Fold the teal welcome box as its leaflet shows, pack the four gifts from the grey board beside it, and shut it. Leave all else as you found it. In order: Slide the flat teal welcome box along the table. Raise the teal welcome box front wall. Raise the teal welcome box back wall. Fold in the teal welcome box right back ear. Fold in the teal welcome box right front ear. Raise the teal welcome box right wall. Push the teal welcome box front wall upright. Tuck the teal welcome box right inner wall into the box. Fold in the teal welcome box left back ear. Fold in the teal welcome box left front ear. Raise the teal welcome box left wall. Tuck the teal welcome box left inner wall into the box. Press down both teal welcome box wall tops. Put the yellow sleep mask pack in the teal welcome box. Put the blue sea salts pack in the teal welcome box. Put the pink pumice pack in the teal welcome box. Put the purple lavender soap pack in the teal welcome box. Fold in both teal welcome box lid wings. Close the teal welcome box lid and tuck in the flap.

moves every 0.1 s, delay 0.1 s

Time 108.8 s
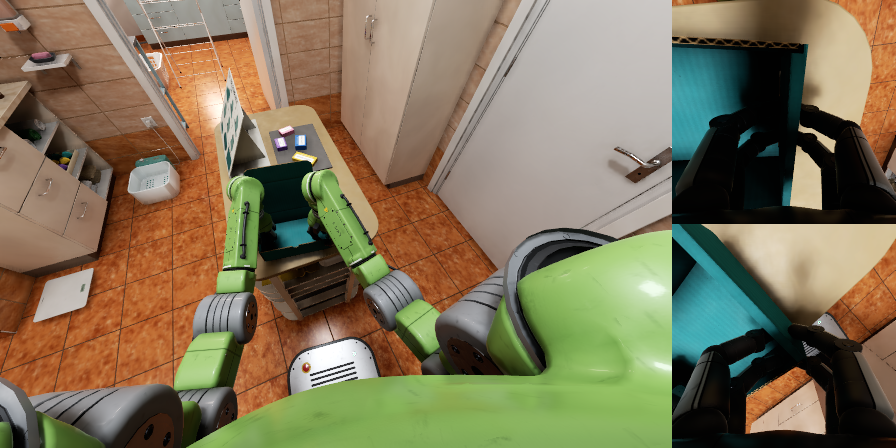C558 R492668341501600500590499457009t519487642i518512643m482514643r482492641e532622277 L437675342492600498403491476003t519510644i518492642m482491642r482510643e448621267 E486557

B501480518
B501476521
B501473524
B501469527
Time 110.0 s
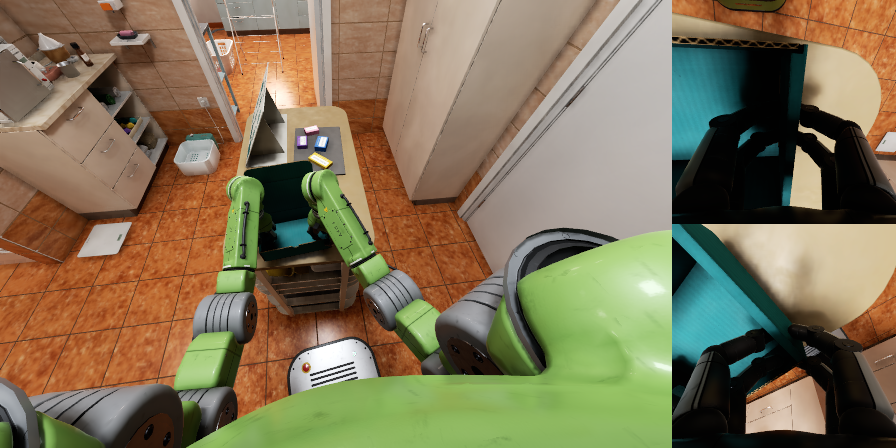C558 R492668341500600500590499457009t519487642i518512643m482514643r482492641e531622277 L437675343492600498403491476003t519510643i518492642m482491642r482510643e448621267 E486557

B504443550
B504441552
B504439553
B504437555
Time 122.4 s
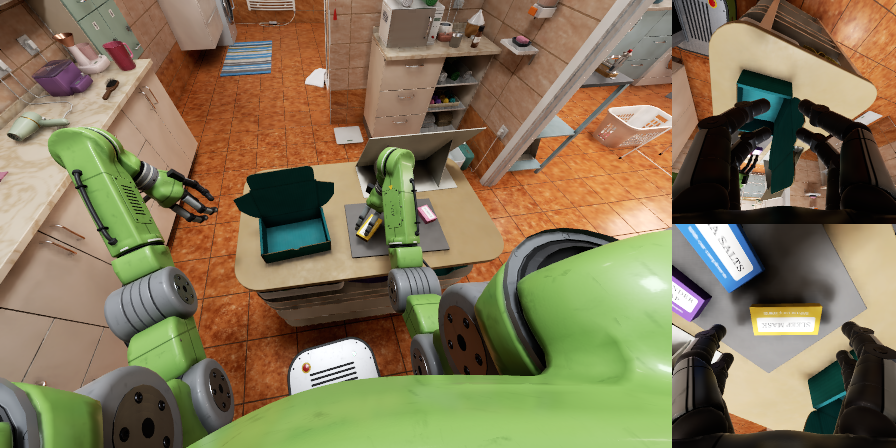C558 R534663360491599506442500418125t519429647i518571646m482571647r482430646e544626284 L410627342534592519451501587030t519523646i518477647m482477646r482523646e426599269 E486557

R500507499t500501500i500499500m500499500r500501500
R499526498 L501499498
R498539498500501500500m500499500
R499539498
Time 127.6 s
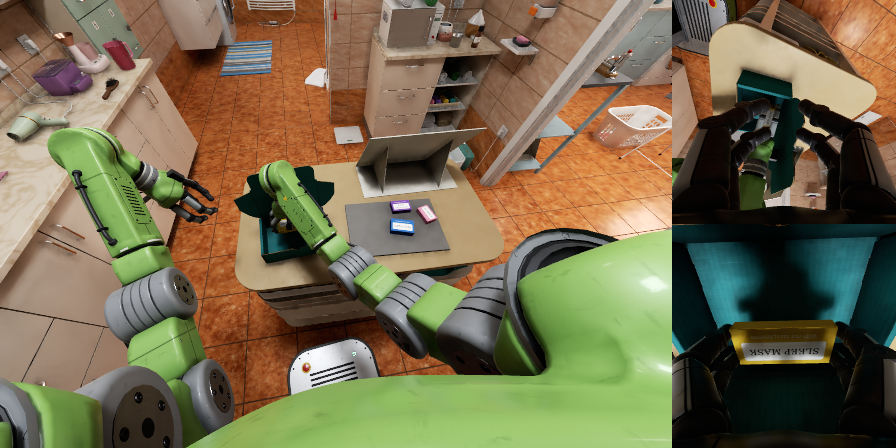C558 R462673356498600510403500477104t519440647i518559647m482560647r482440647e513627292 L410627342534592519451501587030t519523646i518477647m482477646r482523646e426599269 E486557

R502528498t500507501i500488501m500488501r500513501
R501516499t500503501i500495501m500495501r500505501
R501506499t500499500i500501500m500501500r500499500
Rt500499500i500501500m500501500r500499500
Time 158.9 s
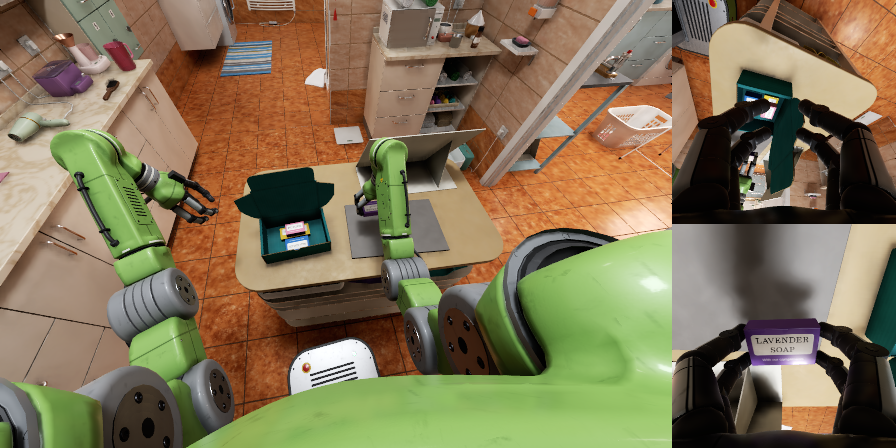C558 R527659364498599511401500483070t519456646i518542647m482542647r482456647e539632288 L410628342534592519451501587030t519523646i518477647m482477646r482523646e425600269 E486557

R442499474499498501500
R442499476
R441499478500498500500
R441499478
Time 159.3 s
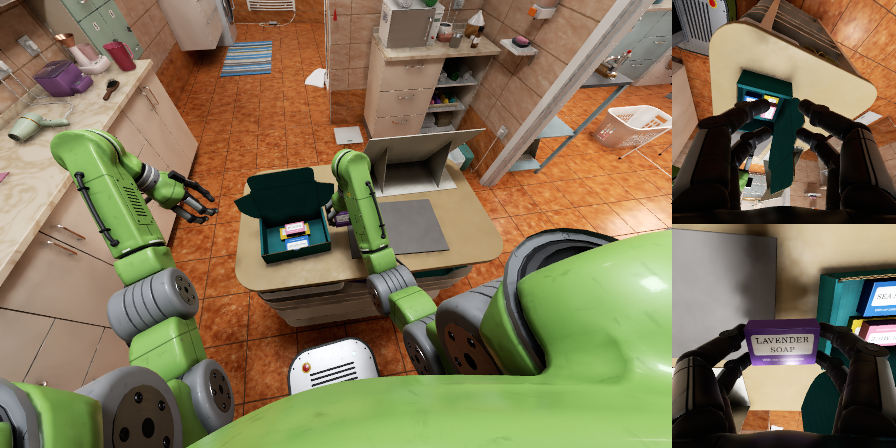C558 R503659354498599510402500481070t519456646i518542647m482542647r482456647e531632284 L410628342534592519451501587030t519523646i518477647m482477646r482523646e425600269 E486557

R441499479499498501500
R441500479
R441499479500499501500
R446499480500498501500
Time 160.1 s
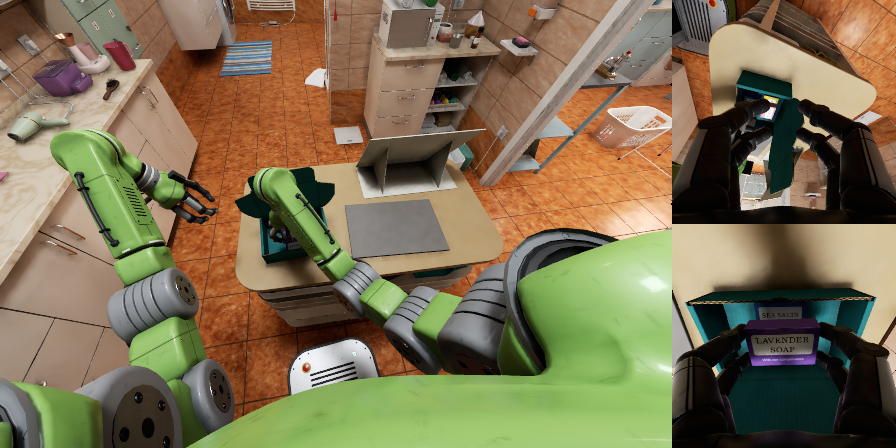C558 R465659341498600510403500477070t519456646i518542647m482542647r482456647e516630285 L410628342534592519451501587030t519523646i518477647m482477646r482523646e426600269 E486557

hold
Re505486495
R501499499
R502499499
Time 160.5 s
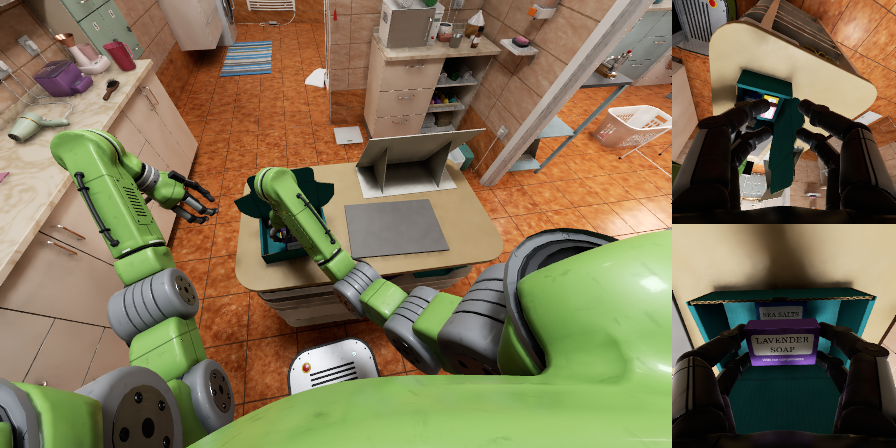C558 R465659341497600510403500477070t519456646i518542647m482542647r482456647e515630285 L410628342534592519451501587030t519523646i518477647m482477646r482523646e426600269 E486557

hold
hold
hold
R503519500
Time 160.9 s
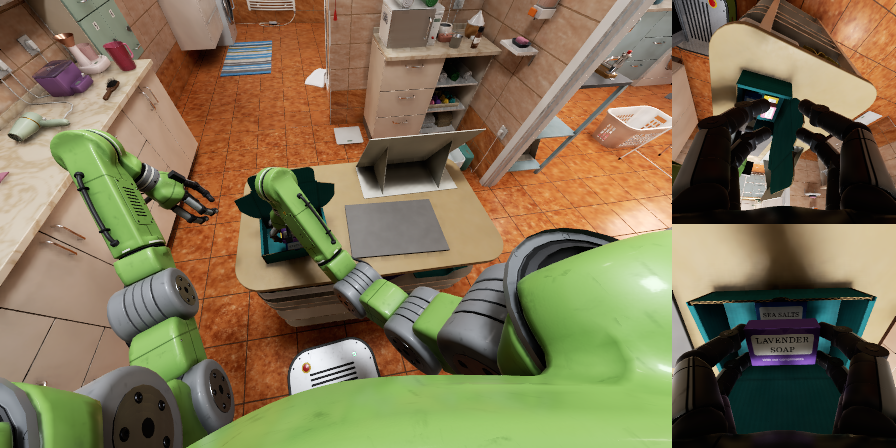C558 R466659341497600510403500477070t519456646i518542647m482542647r482456647e516630285 L410628342534592519451501587030t519523646i518477647m482477646r482523646e426600269 E486557

R503537501
R503540500
R502530500t500507500i500489499m500490499r500512499
R502517499t500502500i500496500m500496500r500504500
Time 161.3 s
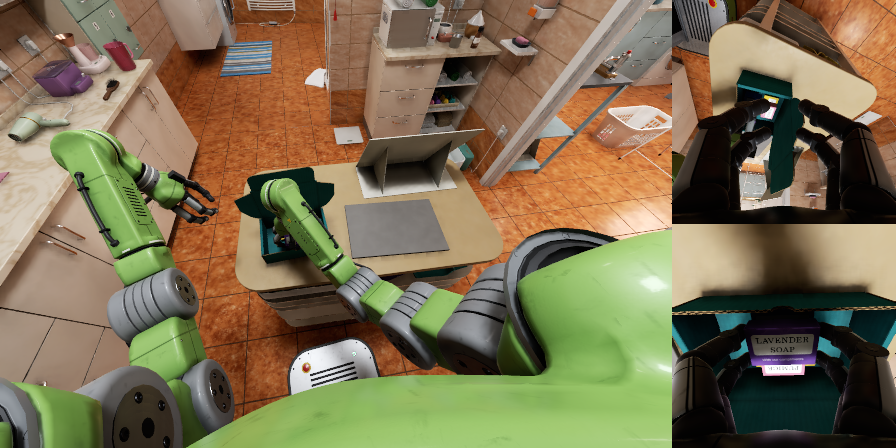C558 R466673341498600509403500477070t519456646i518542647m482542647r482456647e518636282 L410628342534592519451501587030t519523646i518477647m482477646r482523646e426600269 E486557

Rt500499500i500501500m500501500r500499500
Rt500499500i500501500m500501500r500499500
Rt500498500i500502500m500502500r500498500
Rt500498500i500502500m500502500r500498500
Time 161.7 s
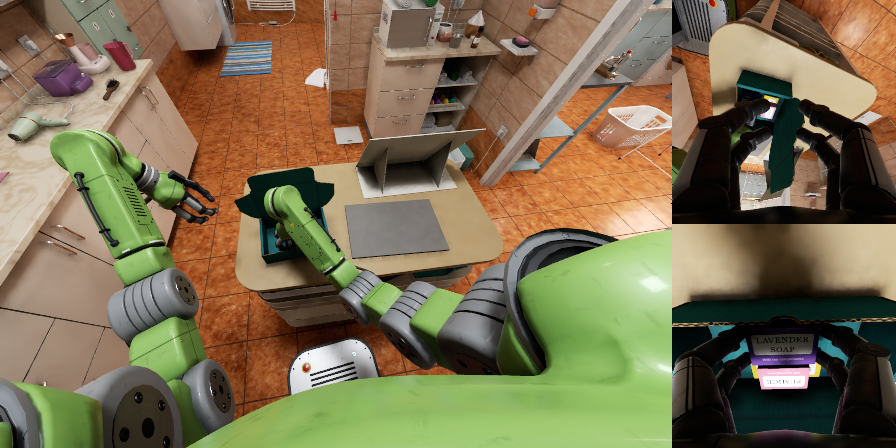C558 R466676341497600510403500477074t519454647i518544647m482544647r482454647e519636282 L410628342534592519451501587030t519523646i518477647m482477646r482523646e426600269 E486557

Rt500495500i500507500m500507500r500495500
Rt500496500m500506500r500496500
Rt500498500
hold
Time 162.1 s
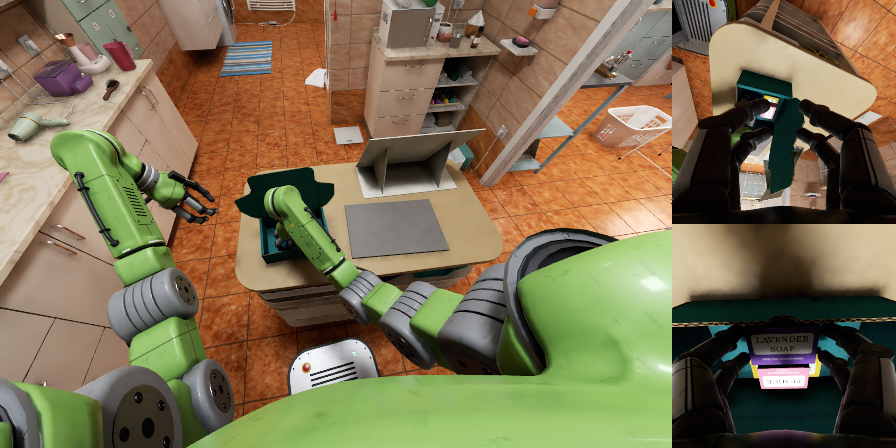C558 R466676341497600510403500477085t519449647i518550647m482550647r482450647e519636282 L410628342534592519451501587030t519523646i518477647m482477646r482523646e426600269 E486557

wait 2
R503476499
R506454499500499500500t500505500i500497500m500498500r500503500
R514448503499495501500t500511500i500492500m500492500r500508500
R523455507498490502500t500513500i500488500m500489500r500512500
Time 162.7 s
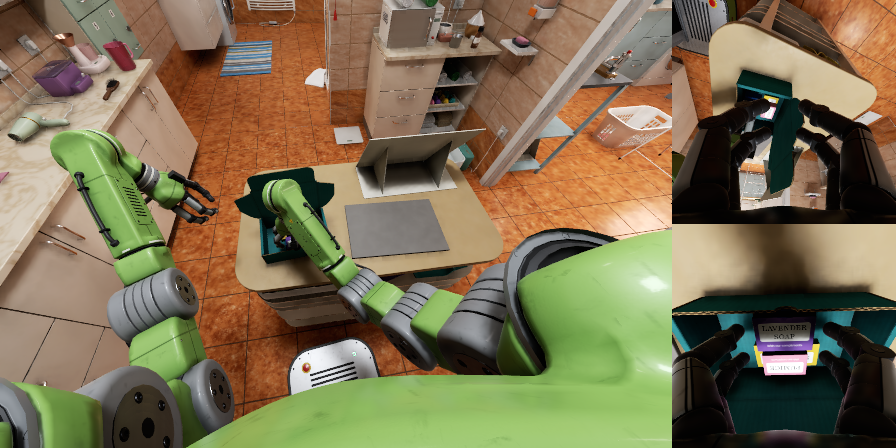C558 R468664341497599510403499476081t519452647i518549647m482549647r482451647e518633284 L410628342534592519451501587030t519523646i518477647m482477646r482523646e426600269 E486557

R534461514496484503500i500488500m500489500r500512500
R543467518495479504500t500505500i500488500m500488500r500512500
R544471520495477505500t500508500i500488500m500488500r500512500
R540472519496477505500t500511500i500488500m500488500r500512500
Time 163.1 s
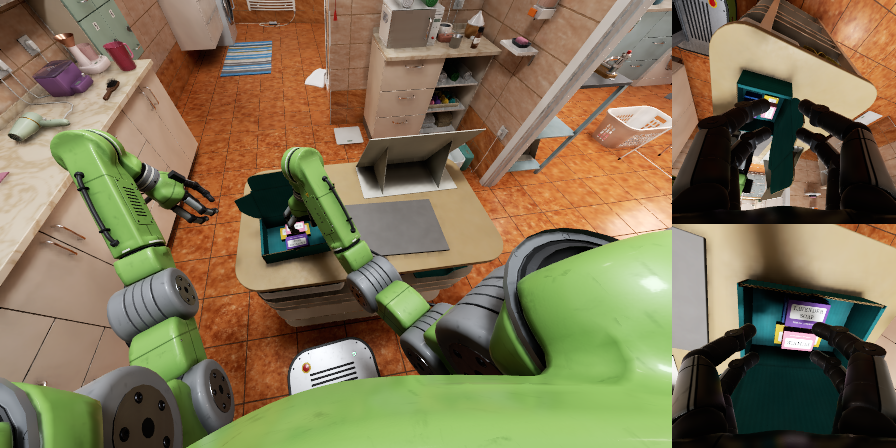C558 R482649348490599502412492452055t519464647i518535647m482536647r482465647e526618288 L410628342534592519451501587030t519523646i518477647m482477646r482523646e426600269 E486557

R535472518499475506500t500512500i500490500m500489500r500510500
R532471518502472507500t500505500i500495500m500494500r500505500
R529471518504470508500
R525471519505470509500t500507498i500490497m500490497r500510497 L502499500500501500500
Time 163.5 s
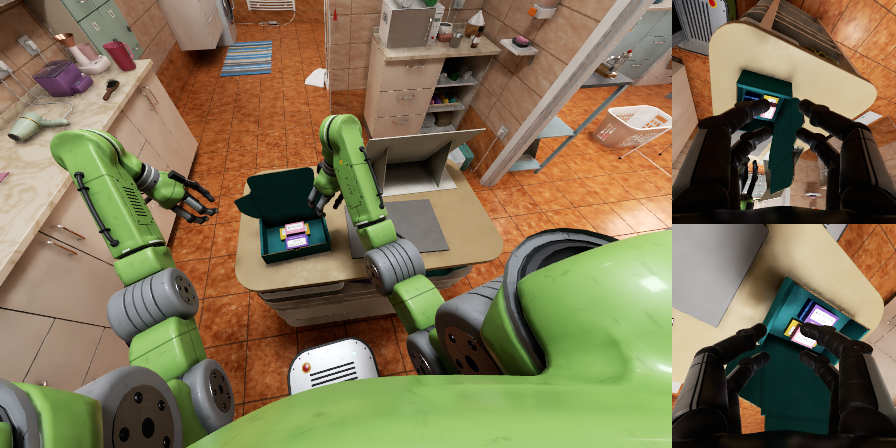C558 R496637356481598496438485423034t519475647i518525647m482524647r482475647e533605292 L410628342534592519451501587030t519523646i518477647m482477646r482523646e426600269 E486557

R520475520506470509500t500502500i500498500m500499500r500502500 L508500510501505498500
R514480521506470509500t500505499i500493498m500493498r500507498e505488511 L514501521501510496500e496490519
R504489525507470507500t500498501i500503501m500503501r500497501e504496513 L516501527502512495500e496484523
R495495529508470505500i500503501r500497501e499498515 L516500528502512495500e496483524
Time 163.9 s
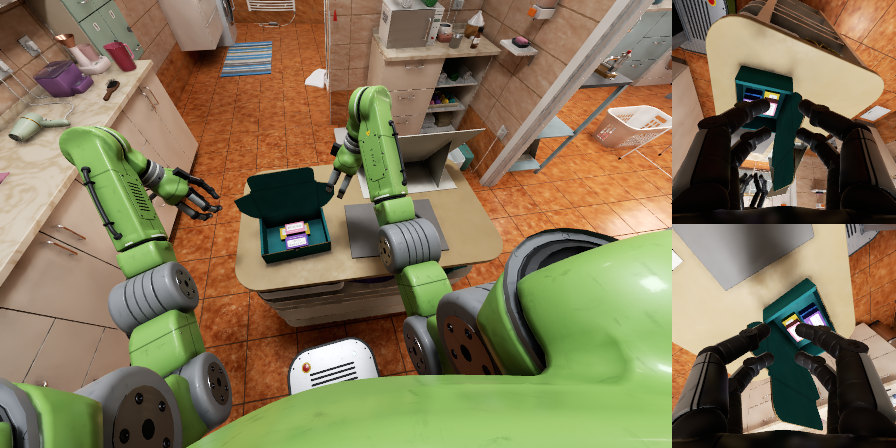C558 R503628365470595493479486403024t519479646i518519645m482519646r482481645e536598301 L413629348540591516460502591030t519523646i518477647m482477646r482523646e424597276 E486557

R487500531508469504500m500504501e497498516 L516501527502512494500e496484525
R485502530508471504500 L515500524503512495500e496485525
R489501519505482503500 L510499514502507497500e498492516
L505498504
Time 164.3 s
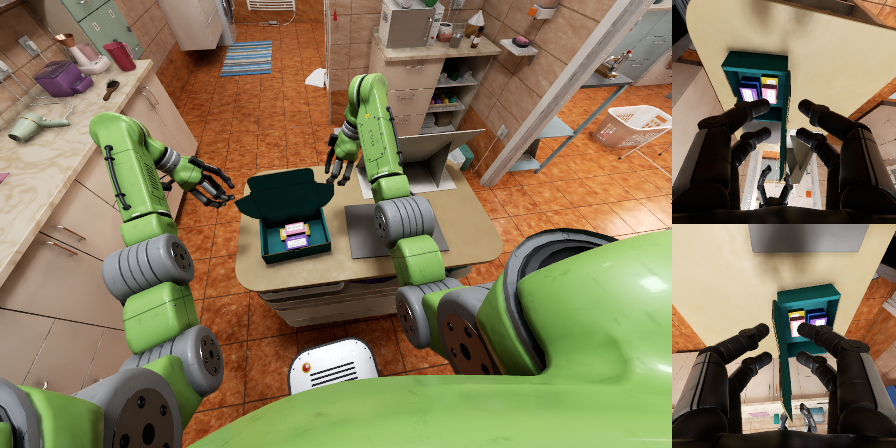C558 R498628377468594490521497402029t519477647i518523647m482522646r482477647e534593311 L420629358549587510476502597030t519523646i518477647m482477646r482523646e423590284 E486557

L502498498501500500500
L501497496
hold
hold
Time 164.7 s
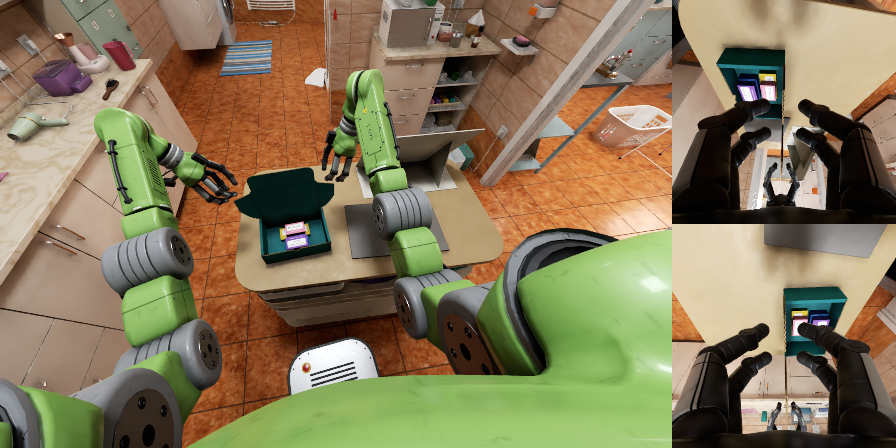C558 R497628377467594490523498403030t519477647i518523647m482523646r482477647e534593311 L420629359549587510477502597030t519523646i518477647m482477646r482523646e423590284 E486557

R500501501
R500501500 L500500500
R500500499
L500499498
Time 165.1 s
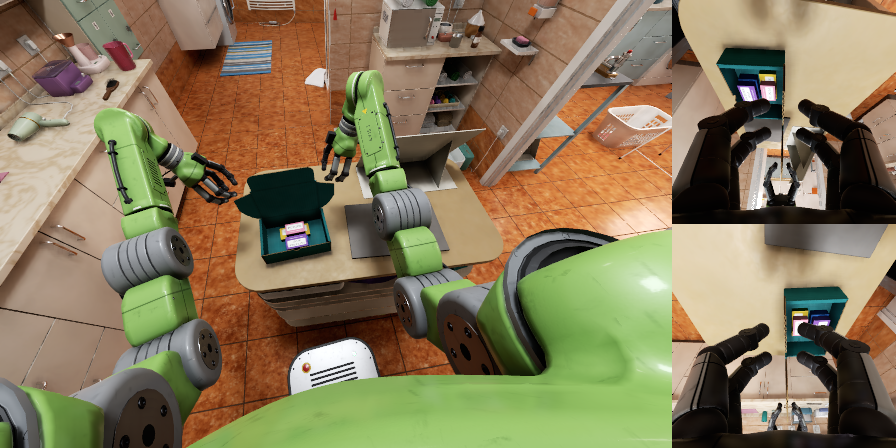C558 R497628377467594490523498403030t519477647i518523647m482523646r482477647e534594311 L420629359549587510477502597030t519523646i518477647m482477646r482523646e423590284 E486557

hold
hold
R497511497t500505500i500495500m500495500r500505500 L507509500t500496500i500505500m500505500r500495500
R493522496501499500500 L513520502
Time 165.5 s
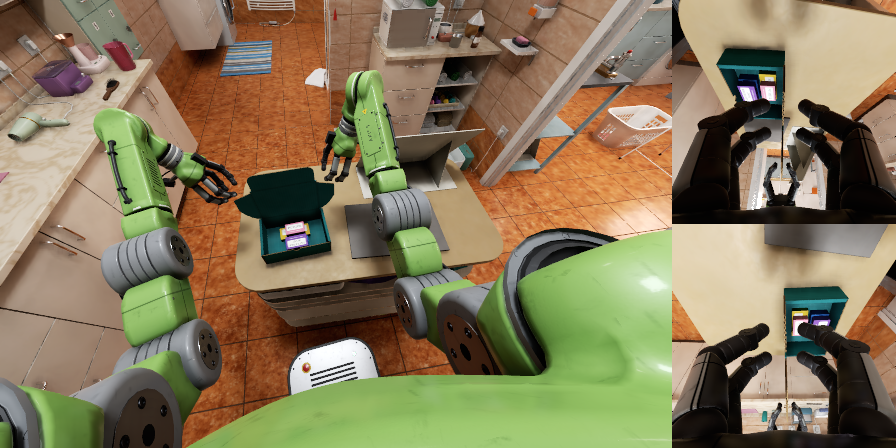C558 R497629378467594491523498403029t519477647i518523647m482523646r482477647e533595311 L420629359549587510477502597030t519522646i518477647m482477646r482523647e423591284 E486557

R491527495t500505500i500495500r500505500 L516526502t500496500i500505500r500495500
R492524495t500503499i500496499m500496499r500504499 L515523501501500500500i500501500m500501500r500499500
R496515496500500500500t500512496i500484494m500484494r500516494 L509514499t500493498i500512496m500511496r500489496
R499505497t500502499i500496499m500497499r500503499 Lt500499500i500502500m500502500r500498500
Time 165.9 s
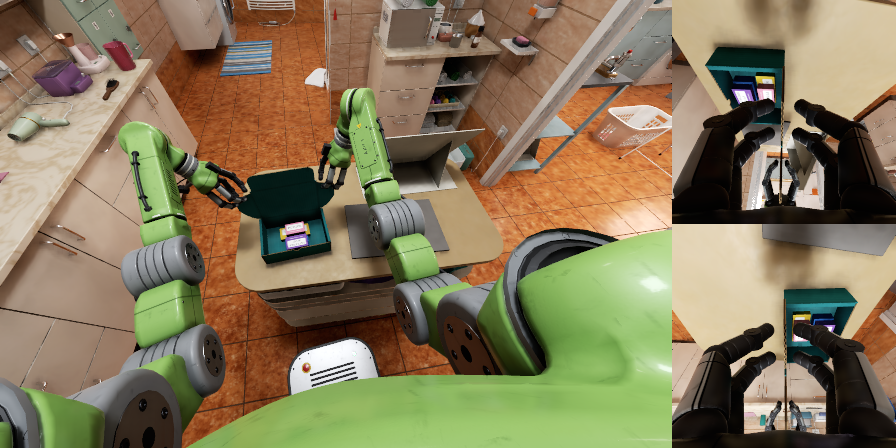C558 R493640376467594491524499403017t519483646i518517646m482517646r482483646e532602309 L426639360549587510477502597020t519518646i518482647m482482646r482518646e426599283 E486557

Rt500508497i500488496m500489496r500512496 Lt500495498i500509497m500508497r500491497
Rt500498502i500504503m500504503r500496503 Lt500488496i500517493m500516493r500483493
Rt500500502i500501503m500501503r500499503 Lt500498501i500502501m500501501r500499501
Rt500499503i500506503m500507503r500494503 Lt500501502i500494503m500493503r500505503
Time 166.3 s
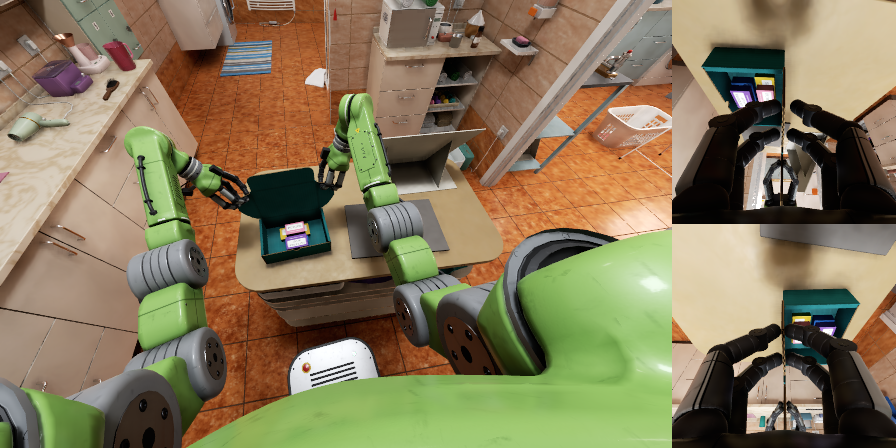C558 R493640376467594491524499403004t519489645i518509645m482510644r482490645e532602309 L426640360549587511477501597000t519509643i518494643m482492643r482507643e426599283 E486557

Rt500503501r500496501 L501499499t500498500i500505499m500505499r500494499
Rt500505500 Lt500483492i500525487m500524488r500475487
Rt500506500 Lt500474484i500538474m500538475r500462474
Rt500503500i500499500m500499500r500501500 Lt500476485i500535475m500535476
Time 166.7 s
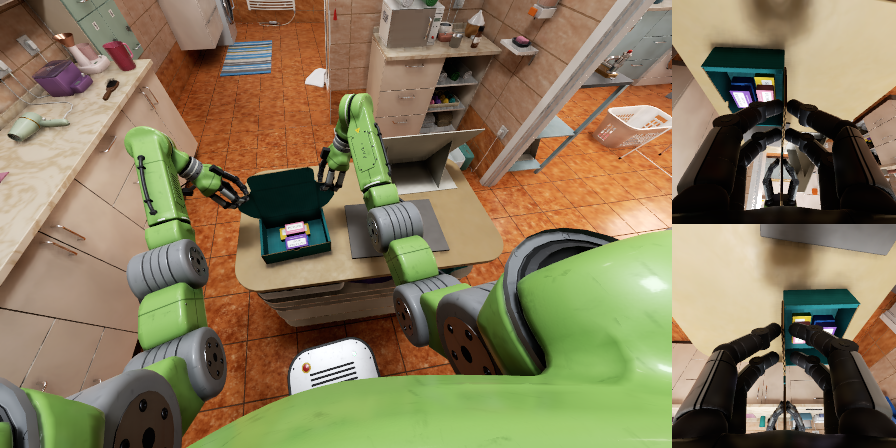C558 R493640376467594491524499403006t519492647i518514647m482515646r482486647e532602309 L426640360549587511477501597000t519508644i518494644m482493644r482506644e426599283 E486557

Rt500510494i500482492m500483493r500518492
Rt500520487i500467482m500468483r500532482 Lm500533477
Rt500526481i500461472m500461474r500539473
Ri500463474m500467478r500532478
